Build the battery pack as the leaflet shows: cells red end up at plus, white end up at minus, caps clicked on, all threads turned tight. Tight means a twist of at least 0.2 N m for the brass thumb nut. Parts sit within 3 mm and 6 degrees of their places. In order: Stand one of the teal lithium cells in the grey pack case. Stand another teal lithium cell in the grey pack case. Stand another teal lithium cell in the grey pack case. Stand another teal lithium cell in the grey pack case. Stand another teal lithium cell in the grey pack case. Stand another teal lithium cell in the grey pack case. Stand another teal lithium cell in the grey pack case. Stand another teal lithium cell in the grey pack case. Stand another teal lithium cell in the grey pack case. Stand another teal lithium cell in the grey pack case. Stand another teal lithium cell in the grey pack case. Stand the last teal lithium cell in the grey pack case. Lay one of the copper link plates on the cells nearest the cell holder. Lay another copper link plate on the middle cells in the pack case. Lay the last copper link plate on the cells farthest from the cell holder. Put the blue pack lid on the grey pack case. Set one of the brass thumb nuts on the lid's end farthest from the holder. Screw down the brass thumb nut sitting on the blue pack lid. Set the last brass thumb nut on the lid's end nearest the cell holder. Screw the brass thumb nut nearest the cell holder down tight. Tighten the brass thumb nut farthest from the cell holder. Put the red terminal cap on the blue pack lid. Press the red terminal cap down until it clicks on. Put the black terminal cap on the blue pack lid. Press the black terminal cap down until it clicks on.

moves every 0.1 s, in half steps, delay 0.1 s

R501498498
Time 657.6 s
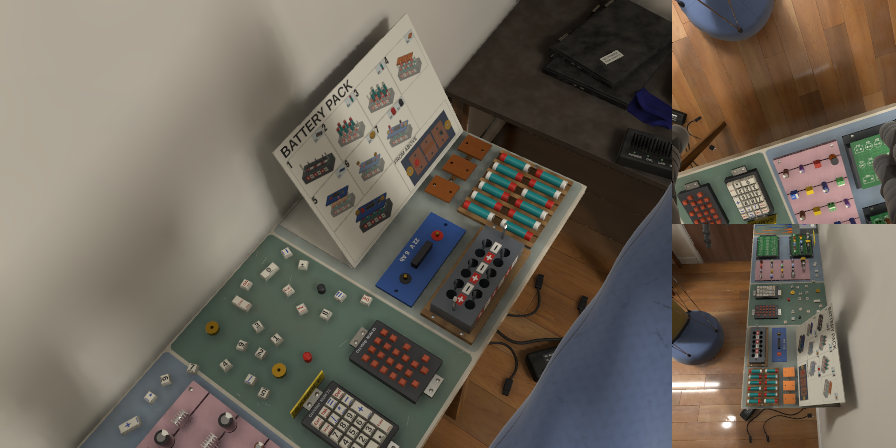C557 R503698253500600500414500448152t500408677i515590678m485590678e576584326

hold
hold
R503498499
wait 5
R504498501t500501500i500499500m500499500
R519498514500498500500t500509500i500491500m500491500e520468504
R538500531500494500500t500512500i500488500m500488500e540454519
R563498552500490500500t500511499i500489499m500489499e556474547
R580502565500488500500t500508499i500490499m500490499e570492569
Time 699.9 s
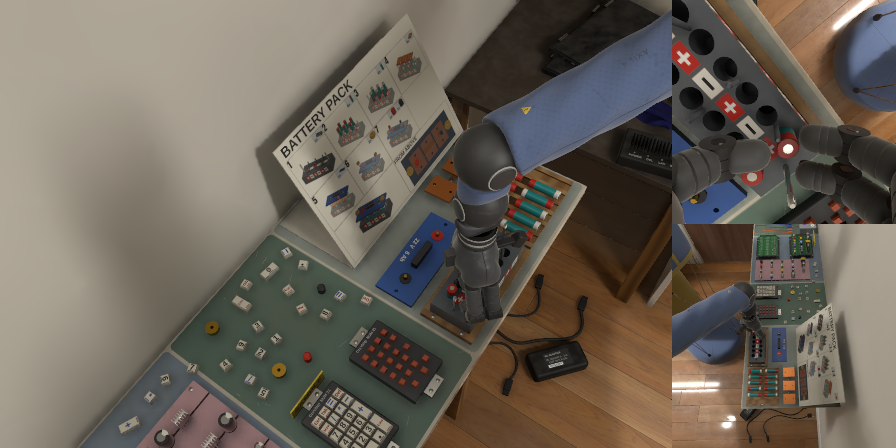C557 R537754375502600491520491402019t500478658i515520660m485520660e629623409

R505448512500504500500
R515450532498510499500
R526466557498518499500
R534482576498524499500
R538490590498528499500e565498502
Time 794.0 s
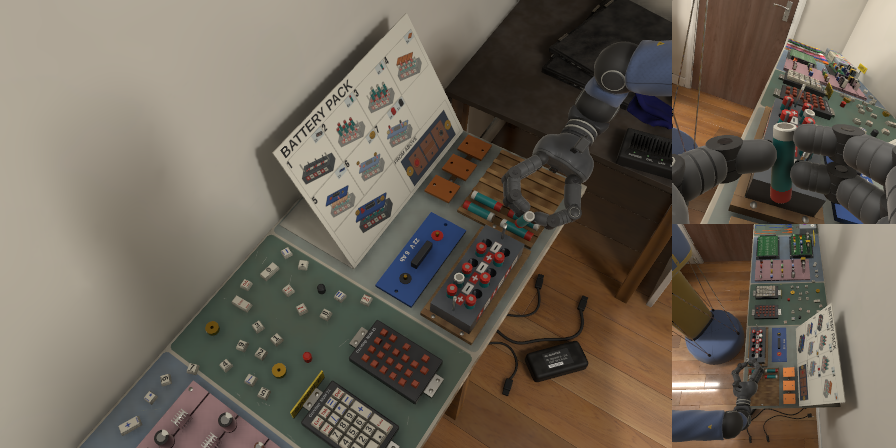C557 R565745408438519424422478558011t500483658i515516660m485516660e692668397

R493500481467526498500e564586443
R493500481469526498500e563582442
R491504482475522498500
R492508485481516500500
R495508490489510501500
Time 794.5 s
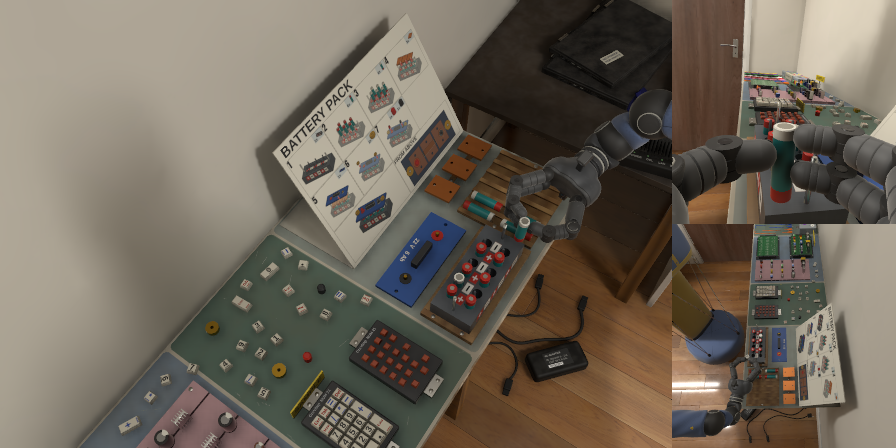C557 R563745404424502435435498576011t500483658i515516660m485516660e705686384

hold
hold
hold
R497502495
R497508495
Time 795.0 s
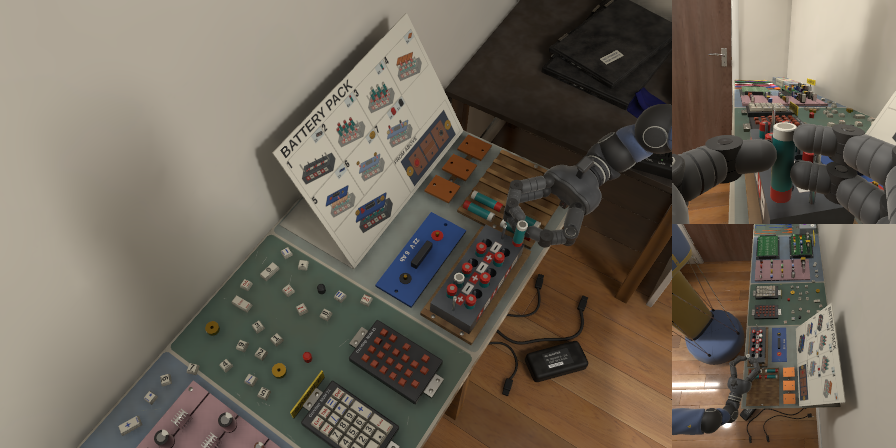C557 R562747404422500438438500578011t500483658i515516660m485516660e707689382

R497508497
R499506497
hold
hold
hold
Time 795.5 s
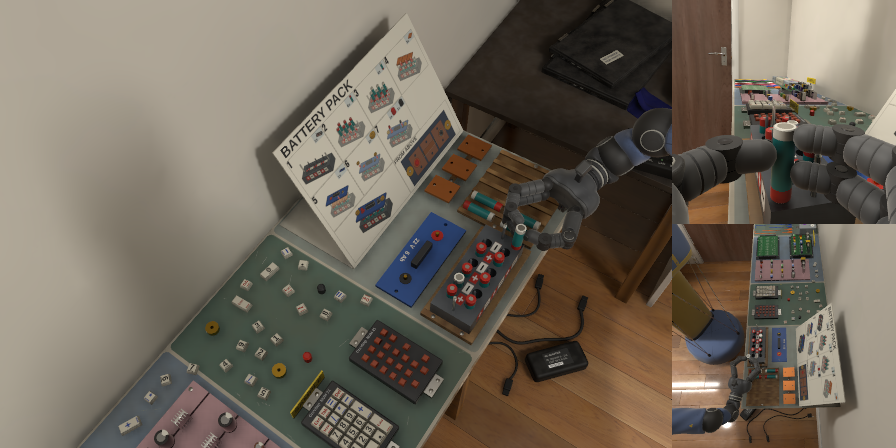C557 R562749403422500438438500578011t500483658i515516660m485516660e706689382

Rt500503499i500498499m500498499
Rt500501500i500499500m500499500
Rt500498500i500502500m500502500
Rt500497500i500503500m500503500
Rt500495500i500505500m500505500
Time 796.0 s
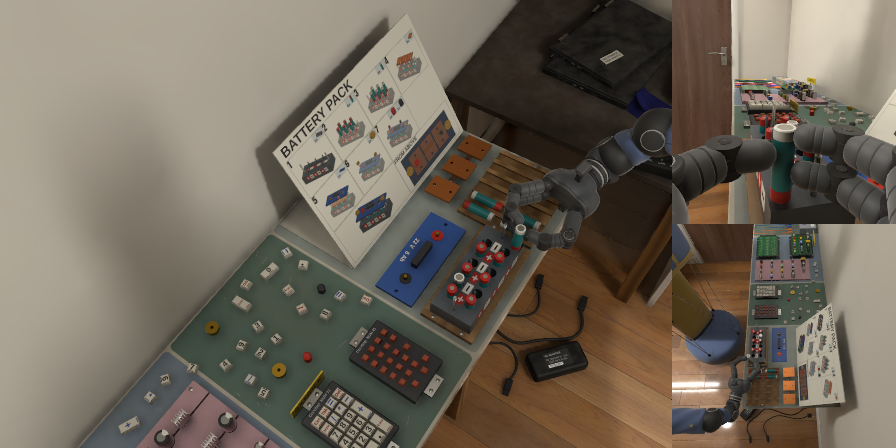C557 R562749403422500438438500578014t500481659i515517660m485517660e706689382

Rt500495500i500504500m500504500
Ri500503500m500503500
hold
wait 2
R500496500504496499500
R504492506513490500500
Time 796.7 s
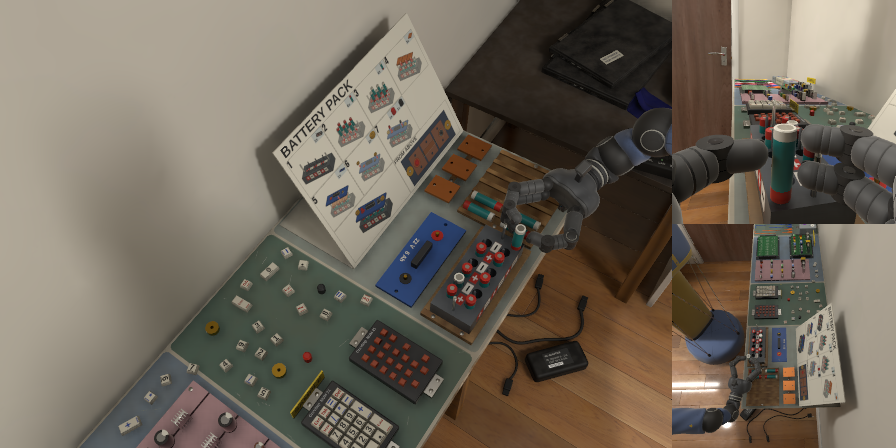C557 R562749403422500438438500578023t500477659i515522660m485522660e706689382

R505488510521484500500
R501488509527480500500e445436554
R498488508532476500500e432434556
R496488505534472500500e418426560
R494486504540468500500e410418559
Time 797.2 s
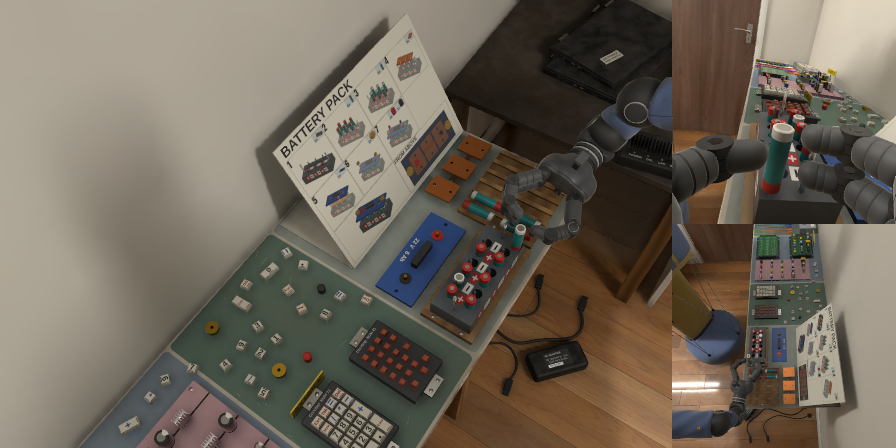C557 R564748406433515427426482564023t500476659i515522660m485522660e692672396

R495486503544466499500e409420555
R494484500546464500500e413412550
R492484498549460499500e418400539
R491482495552458500500
R492484493555456499500
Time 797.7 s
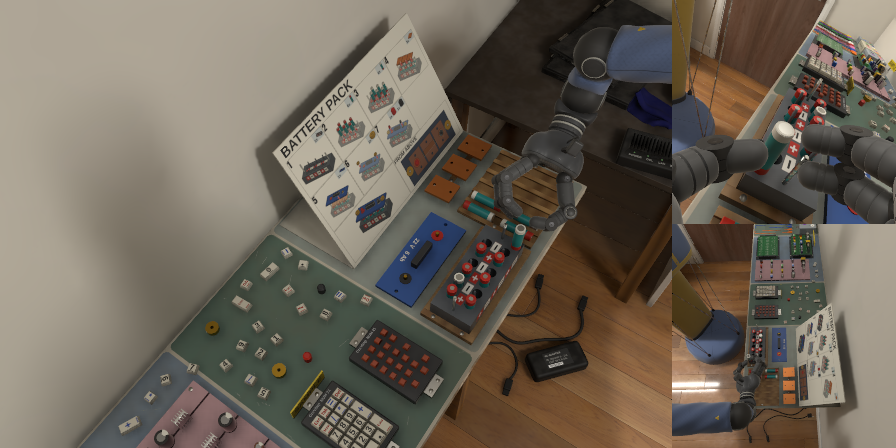C557 R563746407455542421412463531023t500476659i515522660m485522660e677654404

R490484491559454500500
R492488487561454501500
R494490486561454501500
R495494484559454500500
R495496484559454500500
